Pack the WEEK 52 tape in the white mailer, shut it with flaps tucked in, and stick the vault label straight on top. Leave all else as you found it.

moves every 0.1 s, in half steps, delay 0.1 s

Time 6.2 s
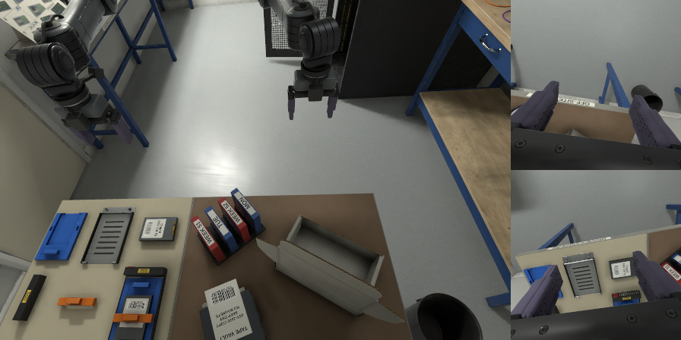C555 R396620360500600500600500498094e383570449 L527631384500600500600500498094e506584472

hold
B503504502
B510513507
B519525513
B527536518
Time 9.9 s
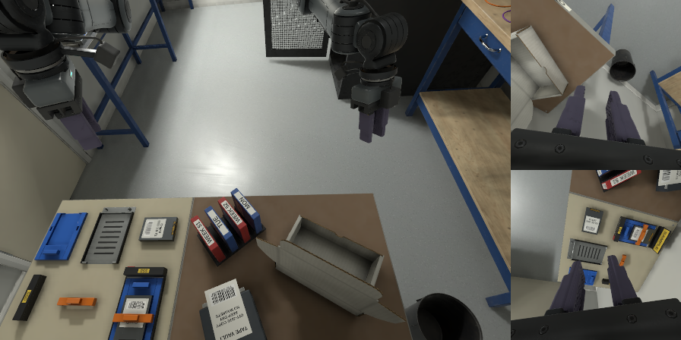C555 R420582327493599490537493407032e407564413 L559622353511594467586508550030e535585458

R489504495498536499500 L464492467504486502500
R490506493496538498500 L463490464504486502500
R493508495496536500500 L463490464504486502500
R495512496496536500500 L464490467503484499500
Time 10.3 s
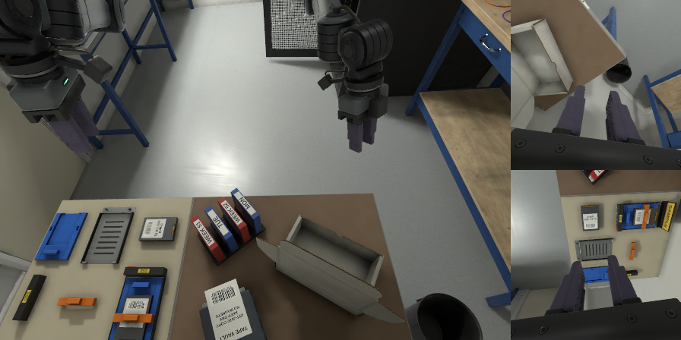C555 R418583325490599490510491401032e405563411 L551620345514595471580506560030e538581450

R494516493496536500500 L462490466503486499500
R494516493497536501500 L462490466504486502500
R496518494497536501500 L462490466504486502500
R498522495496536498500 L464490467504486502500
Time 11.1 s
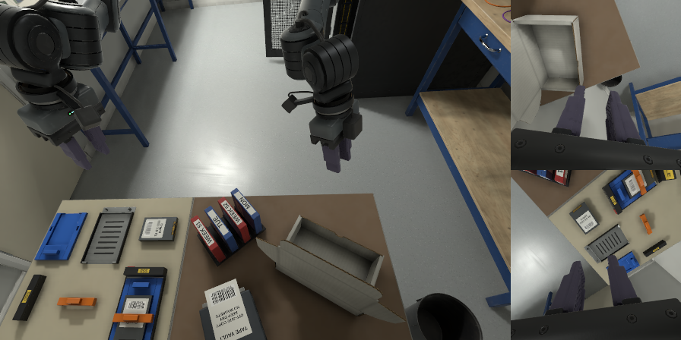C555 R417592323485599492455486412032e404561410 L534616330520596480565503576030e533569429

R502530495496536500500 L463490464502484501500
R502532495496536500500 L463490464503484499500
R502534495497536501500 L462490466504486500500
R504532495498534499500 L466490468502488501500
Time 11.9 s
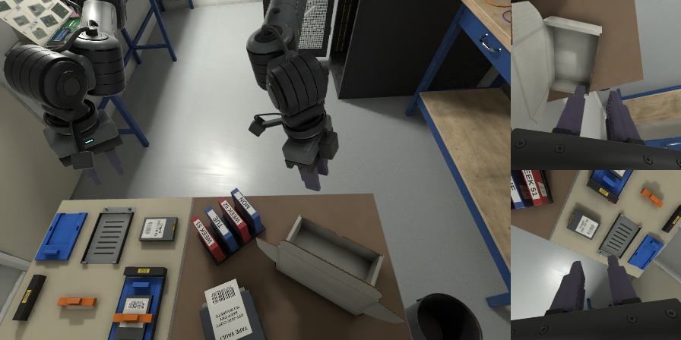C555 R418603321482598495424483437032e409559408 L522613319522597487551500586030e519549413

hold
R500506500e499508502 L500506500e500508500
R500516500e499520502 L500518500e500518500
R499530502e497532501 L500530500e500530500
R499538502e500540500 L500540500e500540500
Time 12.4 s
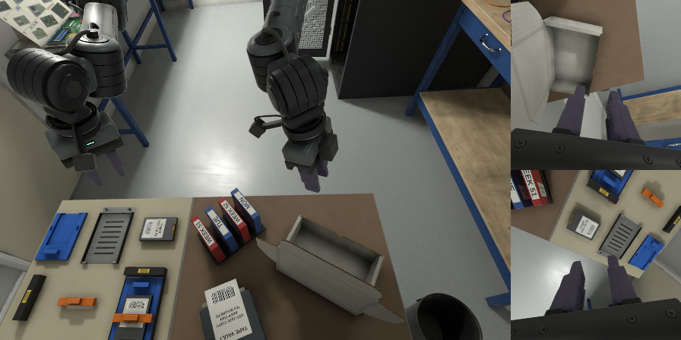C555 R418604321482598495424483437032e409561408 L522615319522597487551500586030e519551413

R500548500e502544501 L500548500e498542499
R500552500e504544502 L500552500e497542501
R500550500e504544502 L500550500e498542499
R500544500e502542501 L500544500e500542500
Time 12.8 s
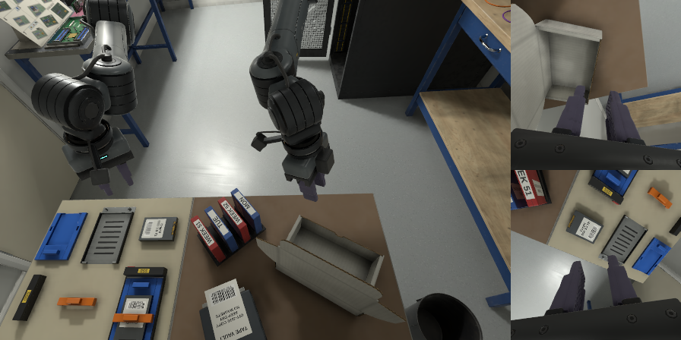C555 R418615321482598495424483437032e409571408 L522625319522597487551500586030e519560413

R500542500e500542500 L501540498e500542500
R500542500e500544500 L501540498e500544500
R500544500e500544500 L500544500e499546502
R500542500e500544500 L500544500e499544502
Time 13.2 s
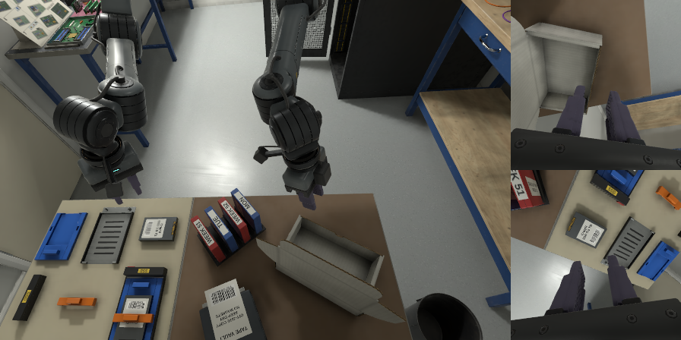C555 R418625321482598495424483437032e410580408 L522635319522597487551500586030e519569413

R500542500e499544502 L500544500e499544502
R500540500e500542500 L500540500e499544502
R500542500e500542500 L500542500e499544502
R500542500e500542500 L500542500e499544502
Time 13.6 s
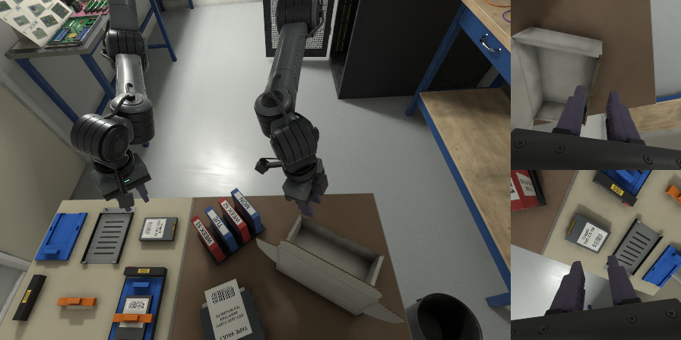C555 R418634321482598495424483437032e409590408 L522645319522597487551500586030e519579413

R500544500e500542500 L500542500e500542500
R500538500e500542500 L500538500e500542500
R500528500e496540498 L500528500e502544501
R500516500e496526498 L500516500e502530501
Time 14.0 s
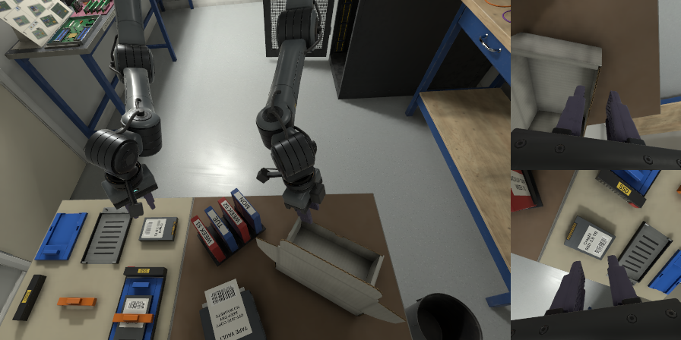C555 R418643321482598495424483437032e409599408 L522654319522597487551500586030e519588413

Le500508500
hold
hold
hold
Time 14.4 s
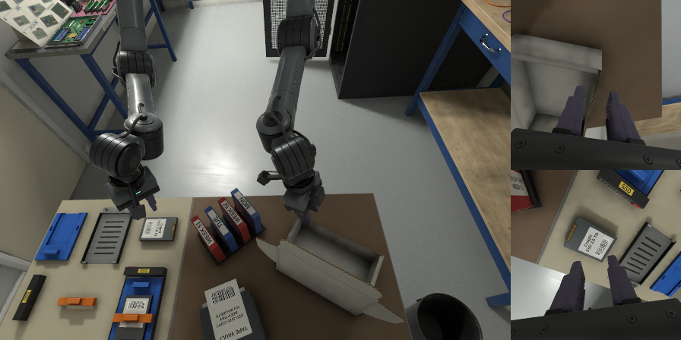C555 R418645321482598495424483437032e409602408 L522656319522597487551500586030e519592413

hold
L503514499498502499500
L508526497
L509530500
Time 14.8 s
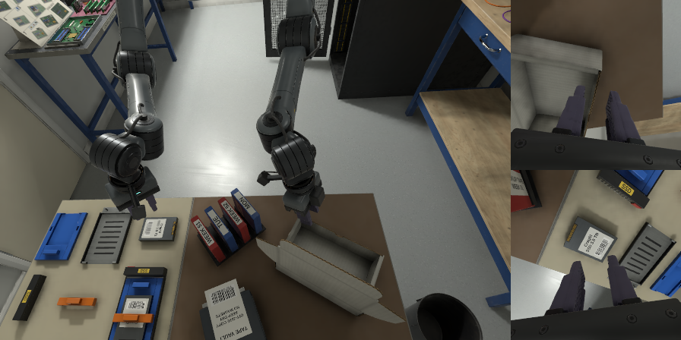C555 R418645321482598495424483437032e409603408 L522657319522596486551500586030e519592413

L506526496
L507526494
L506526496
L503516499
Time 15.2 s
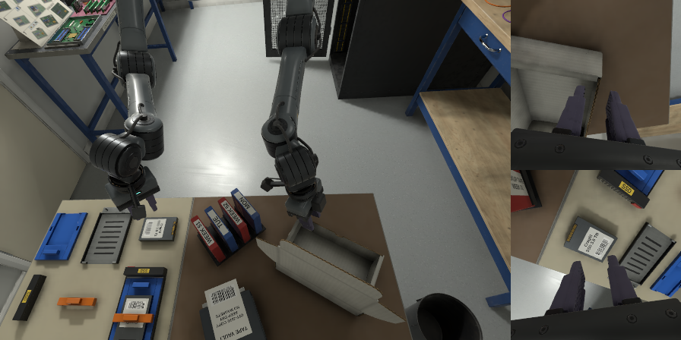C555 R418645321482598495424483437032e409603408 L524663318523596486552500586030e519590412

hold
hold
L502500501500500500470
hold
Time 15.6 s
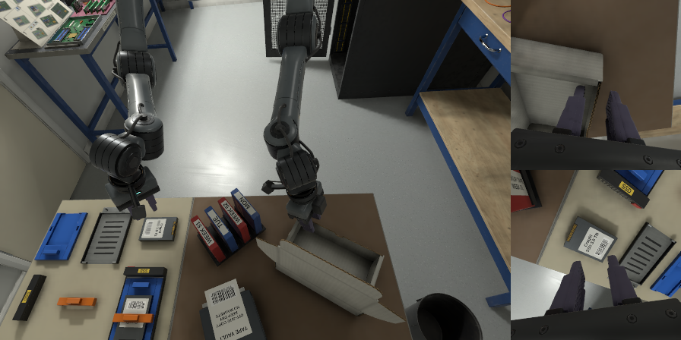C555 R418645321482598495424483437032e409603408 L524665318522596486552500586030e519589411

hold
hold
hold
hold
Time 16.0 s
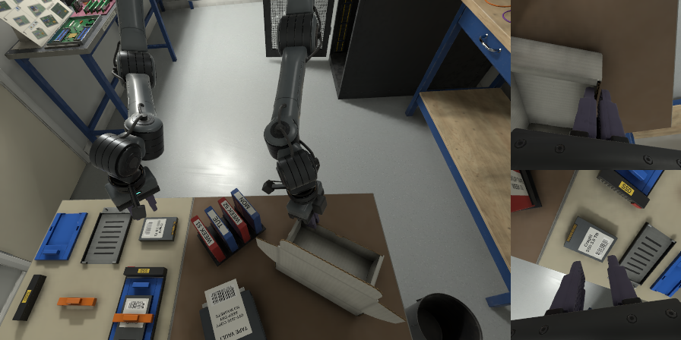C555 R418645321482598495424483437032e409603408 L525665318523596486552500586002e519590411

hold
hold
L501500522500488500500
L500500544500478500500
L498504554500474500500
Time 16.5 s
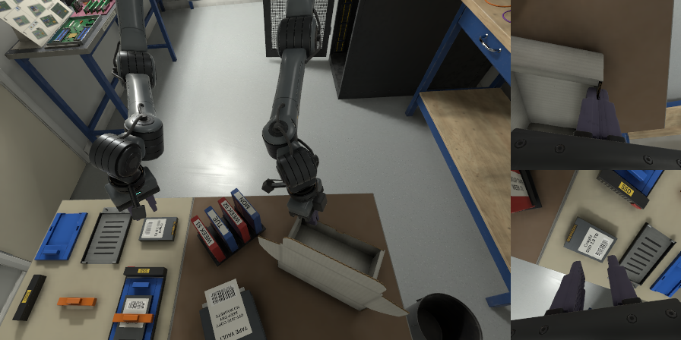C555 R418645321482598495424483437032e409603408 L525665321523597488546500589002e519592413

R500500500 L499502552500472500500
L501500548500472500500
L503502549502472501500
L503500547502472501500
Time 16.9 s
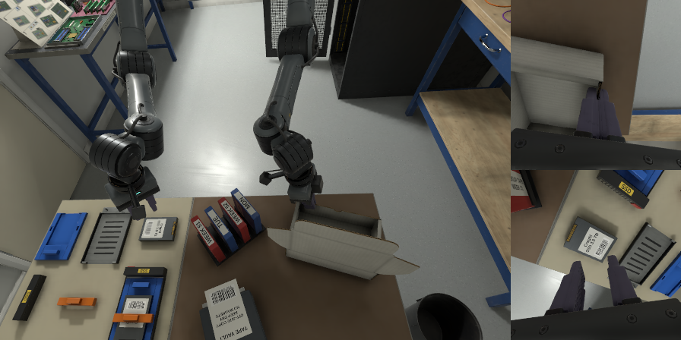C555 R418645321482598495424483437032e409602408 L525665333525596492527501596002e520601420

L501500546502472501500
L504500545500472500500
L504502541500474500523
L502502525
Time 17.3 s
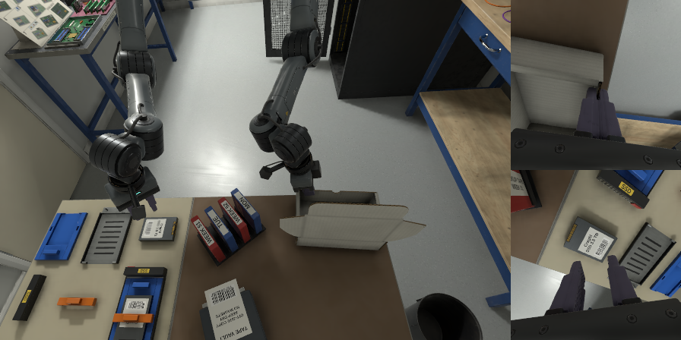C555 R418645321482598495424483437032e409602408 L525665343526597497506501600002e524606423

L501500507502496501500
hold
hold
L500500500
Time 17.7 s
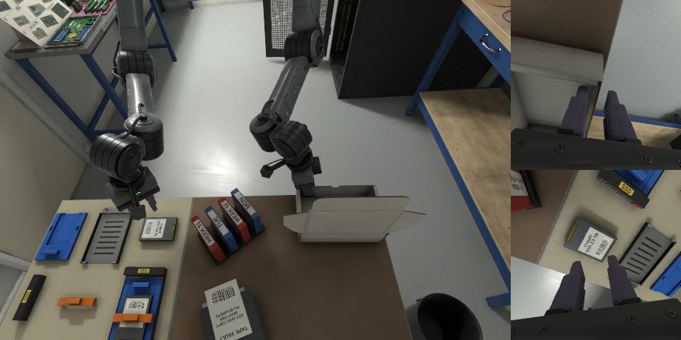C555 R418645321482598495424483437032e409602408 L526665345526597499502500600025e526606423

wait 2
L495464496498504499500e539502502
L492434494496512500500e567502501
L503448493494522504500e556510511
L513476490491530505500e531522524
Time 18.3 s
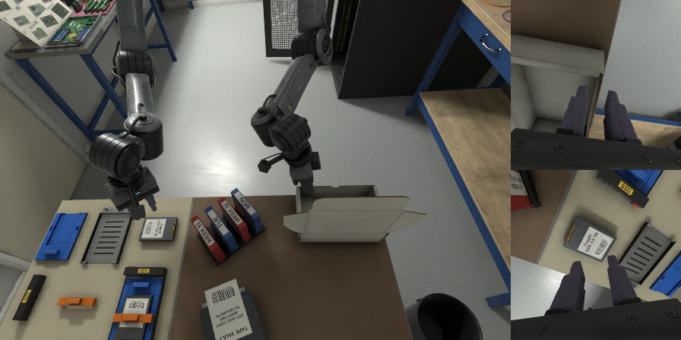C555 R418645321482598495424483437032e409602408 L525658344526597496506502600025e533606423

L518490488491534505500
L519490486489534504500
L520490485489534504500
L521490487489534504500
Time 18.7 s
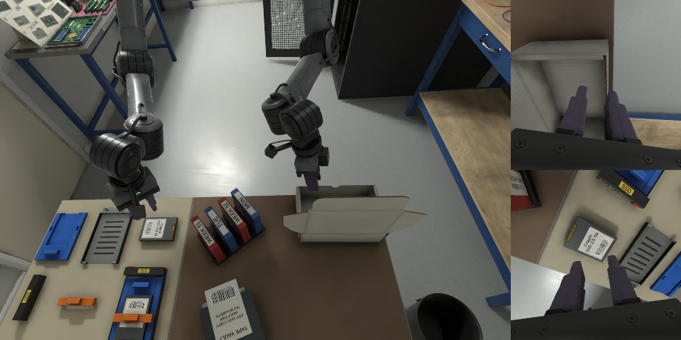C555 R418645321482598495424483437032e409602408 L528654342520597484530510595025e537611429

L518492488489534504500
L519492486489534504500
L521490487489534504500
L518490488489534504500
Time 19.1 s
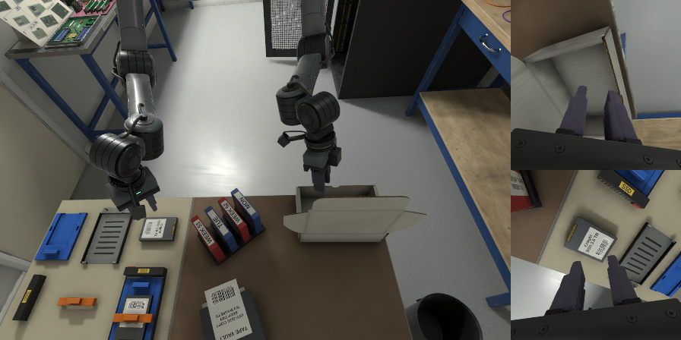C555 R418645321482598495424483437032e409602408 L533652339510596473553518583025e534617435

L518490488489534504500
L518490488489534504500
L518490488489532504500
L518490488489532504500
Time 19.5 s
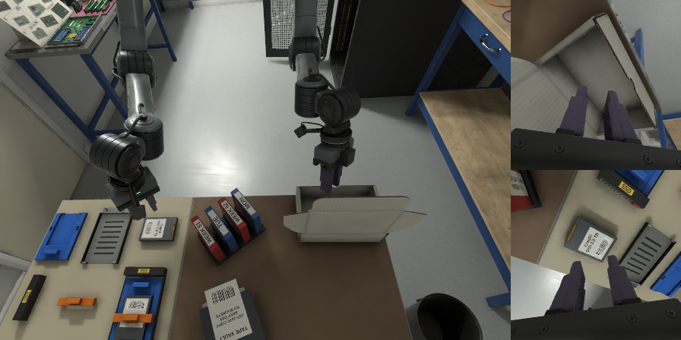C555 R418645321482598495424483437032e409602408 L537649336498593464572526564025e527619439

L518490488489534504500
L517490490489532504500
L511494494493518501500
L503498499497506501500
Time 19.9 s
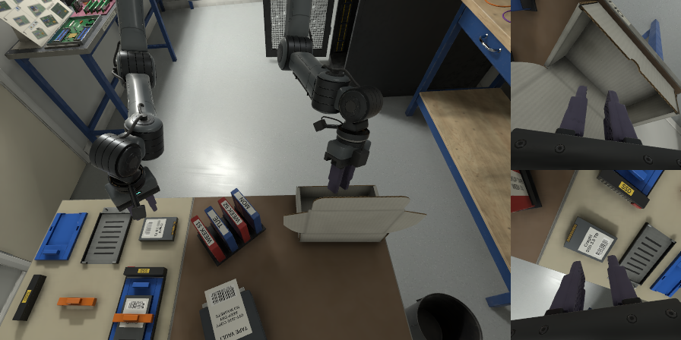C555 R418645321482598495424483437032e409602408 L541647334485590458584533542025e520617438

hold
hold
hold
hold
L498500499
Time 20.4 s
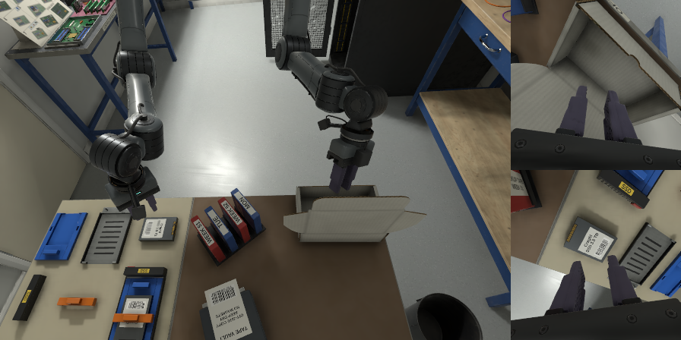C555 R418645321482598495424483437032e409602408 L541647333484589458585534539025e519617438

L496500500 B500502500
L491500500 B500505499
L486500503 B501508499
L482500501 B501511499
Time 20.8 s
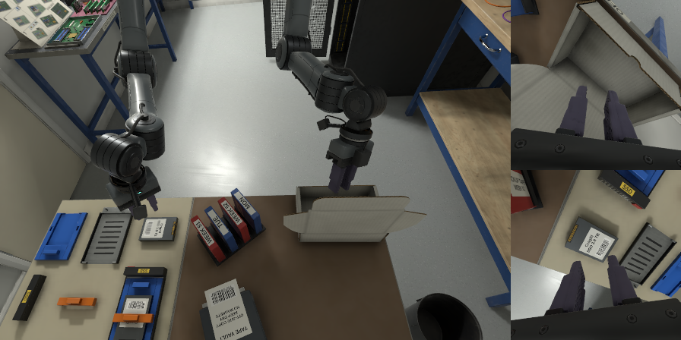C555 R419645321482598495424483437032e410602408 L541647333484589458585534539025e519617438

L480500500500498500500 B501512499
L478500501 B502513499
L475500502 B502514499
L476500500 B502515498
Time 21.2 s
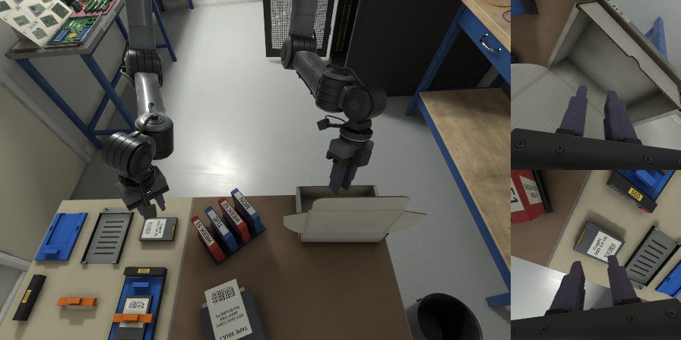C555 R424645321482598495424483438032e415602408 L541647334484589458585534540025e523618439

L477500503 B501514498
L477500503 B501513499
L478500501 B501512499
L483500499 B501510499
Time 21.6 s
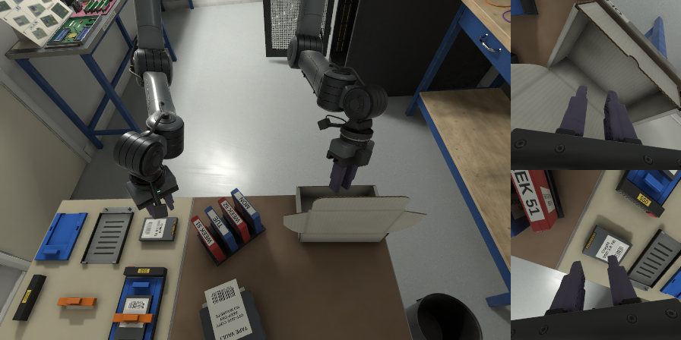C555 R429645322482598495424483438032e421602408 L541647334484589458585534539025e528619440

L487500499 B501507499
L490500502 B501505499
hold
hold
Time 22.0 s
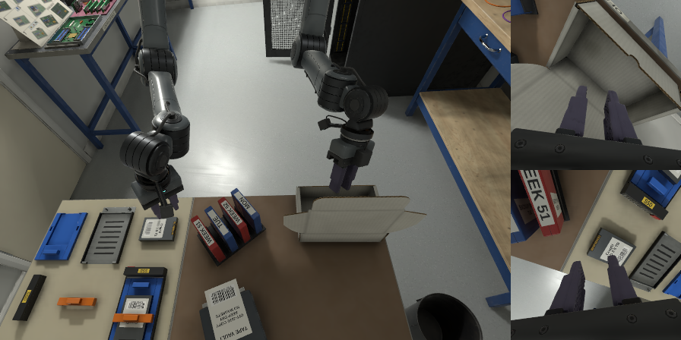C555 R432645322482598495423483438032e424602408 L541647334484589458586534539025e531619441

hold
hold
hold
R522486535
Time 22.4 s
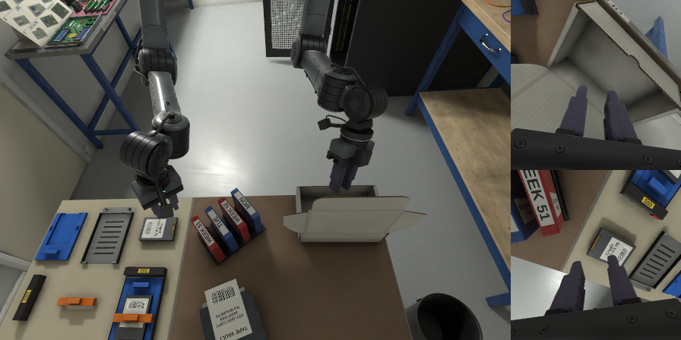C555 R432645322482598495423483438032e424602408 L541647334484589458586534539025e531619441

R545474567
R547482568
R540488545e487520521
R536488533503502499500e505526528
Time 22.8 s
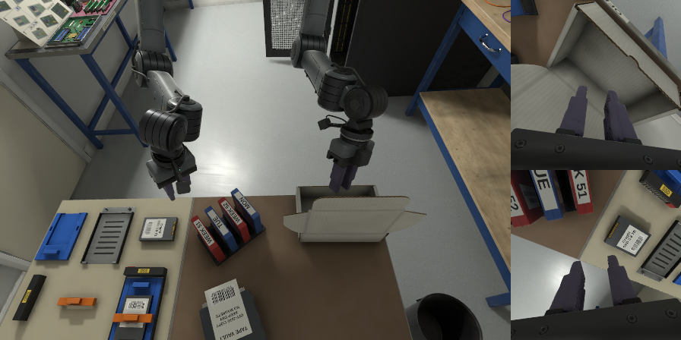C555 R440641333482598494424482438032e418607413 L541647334484589458586534539025e531619441

R536488533e525536539
R552492526500502500500e540528530
R580498516e549508508
R591506486500502500500e557482483
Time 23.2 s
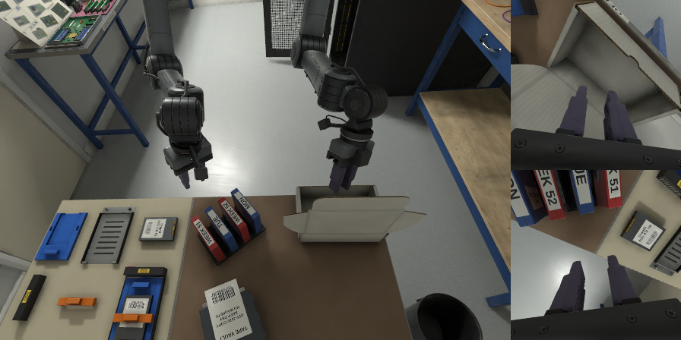C555 R451639339482598495423483439032e423613419 L541647334484589458586534539025e531619441

R585518453
R572526433500502500500
R560530425498502499500
R539520443
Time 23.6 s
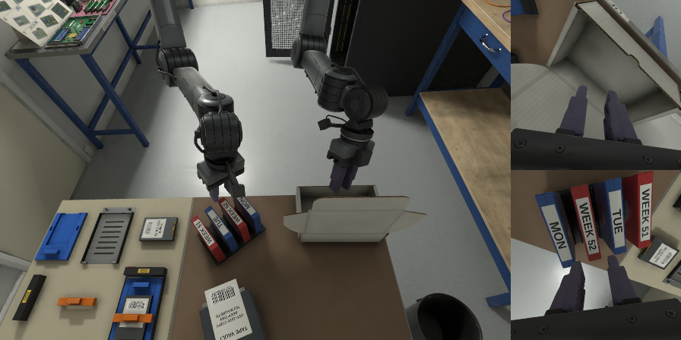C555 R468644329482598496422483440032e437605412 L541647334484589458586534539025e531619441

R515508474
hold
hold
R500502500501500498500
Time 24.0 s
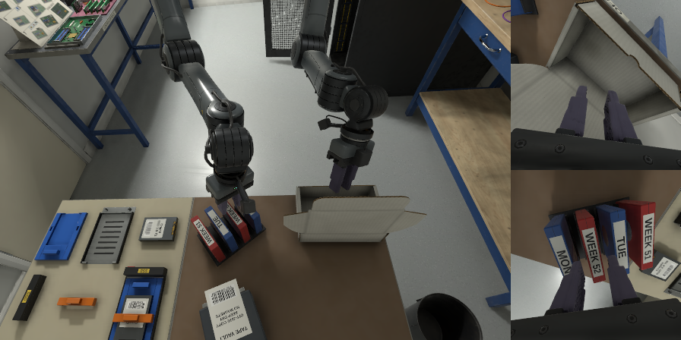C555 R472646323482598495422483440032e444598407 L541647334484589458586534539025e531619441

R501508498506500492500
R500516496511500485500
R498518495513498484500
R499520497513498484500
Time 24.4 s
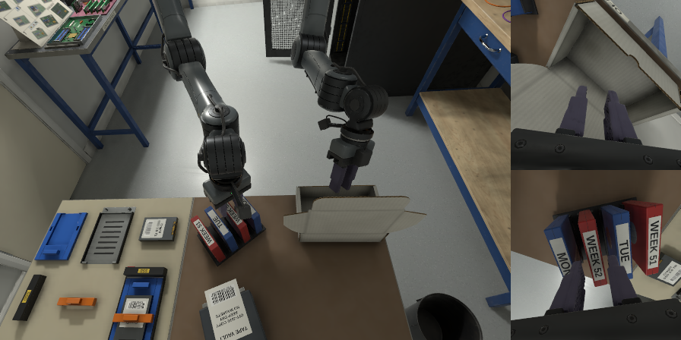C555 R472648323489599501421492440032e445596407 L541647334484589458586534539025e531619441

R501524498
R500528500502500496500
R501530503
R499530502
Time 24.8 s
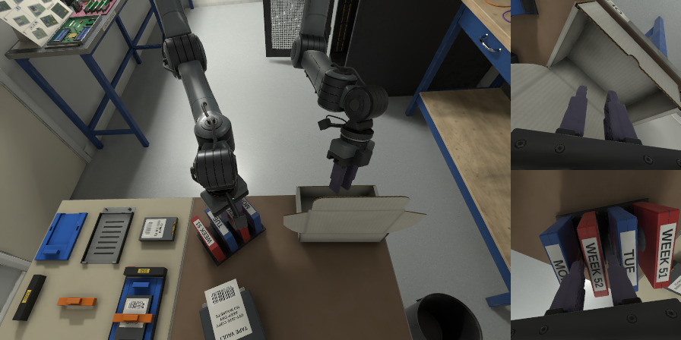C555 R472654322496600506421500439032e447593405 L541647334484589458586534539025e531619441

R500518500
hold
hold
R500500500500500500468
hold
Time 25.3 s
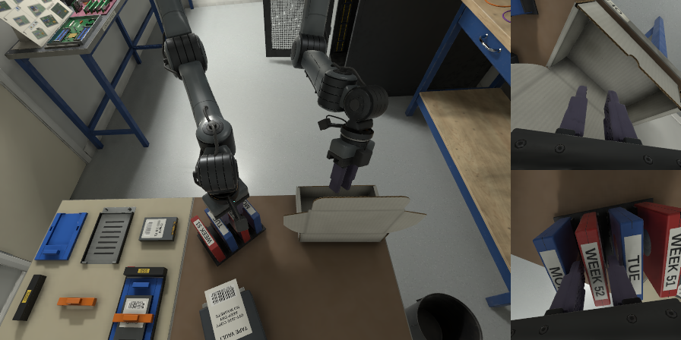C555 R472657323496600506421500439032e447593405 L541647334484589458586534539025e531619441

hold
hold
hold
hold
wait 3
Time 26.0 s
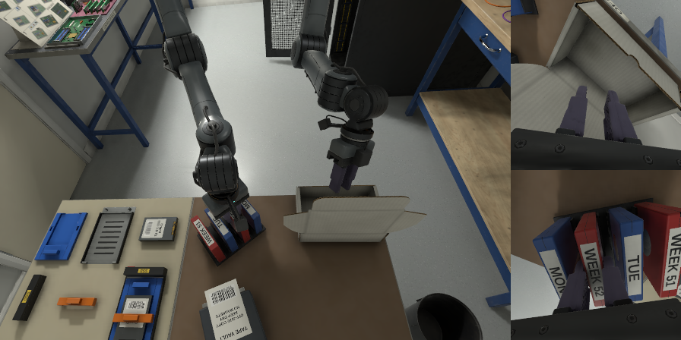C555 R472657323496600505421500439021e447593405 L541647334484589458586534539025e531619441

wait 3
R500478500
R500452500499500502500
R506434502492500509500
R512428507485500520500
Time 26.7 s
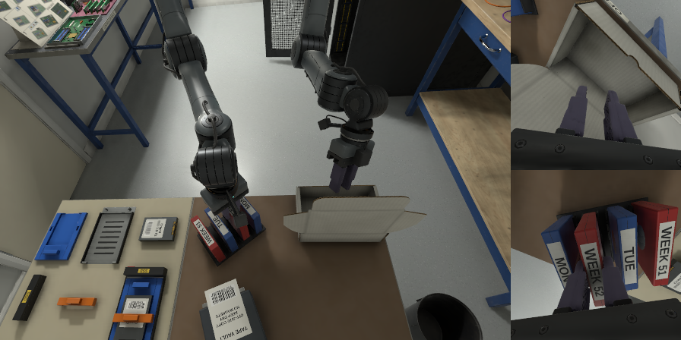C555 R472650323494600504421498439021e447594406 L541647334484589458586534539025e531619441

R518432514481500525500
R522438516479500528500
R520444515479500530500
R520450515478498527500
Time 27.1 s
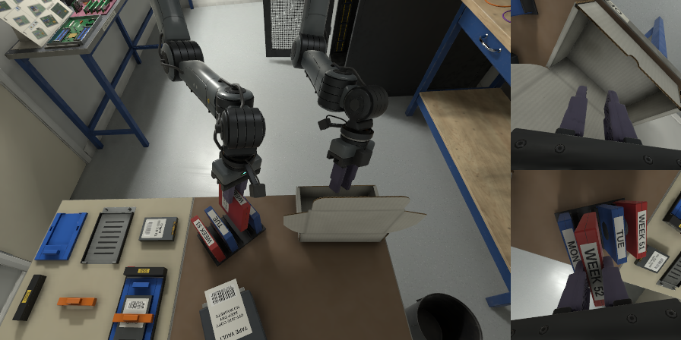C555 R476635326475596489424473441021e444597407 L541647334484589458586534539025e531619441

R518466519477492523500
R516482520479482519500
R515498521479474515500
R513506521480472511500
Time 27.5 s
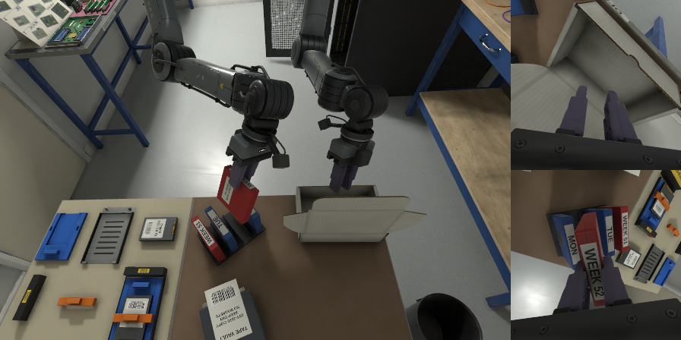C555 R480629330461587470436451441021e438598406 L541647334484589458586534539025e531619441

R512510523483470510500
R515508521483468508500
R516508520483468508500e459502500
R516508520483468510500e461494494
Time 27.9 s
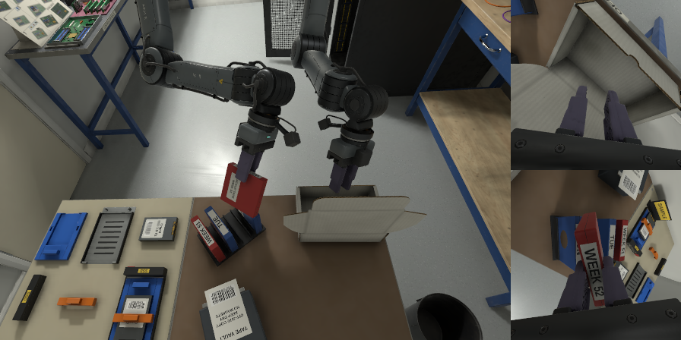C555 R483631335465579449455438436021e428602408 L541647334484589458586534539025e531619441

R517506516483468508500
R517506516486468507500
R517506516486468507500
R518506514485466509500
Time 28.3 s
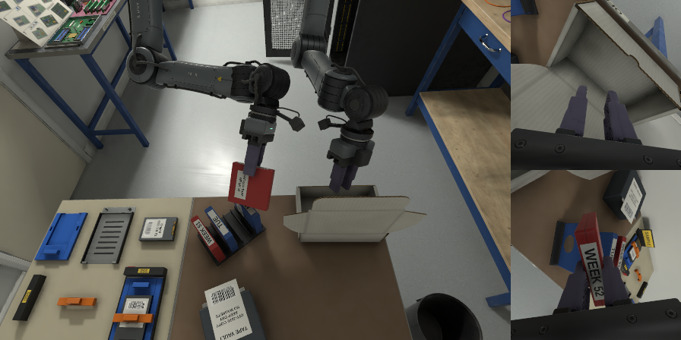C555 R487633339475570433475428435021e419602408 L541647334484589458586534539025e531619441

R519506512486466507500
R518506510489466506500
R518504508489466506500
R520504509489466506500
